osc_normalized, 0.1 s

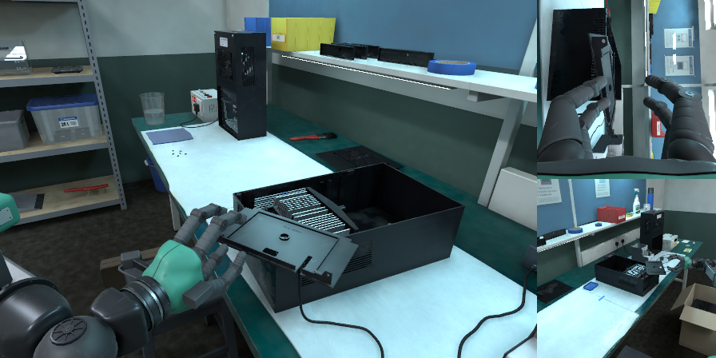R 816 82 958, 25 97 -2, 1 2 100, 53, tips 19 -34 147, 18 34 147, -18 34 147, -18 -34 147. Camera 1002 -312 1267, -27 86 -44, 95 30 1

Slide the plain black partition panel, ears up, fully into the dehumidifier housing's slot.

[0.000, 0.000, -0.059, 0.000, 0.000, 0.000, 0.16, 0.000, 0.000, 0.000, 0.000, 0.000, 0.000, 0.000, 0.000, 0.000, 0.000, 0.000, 0.000]
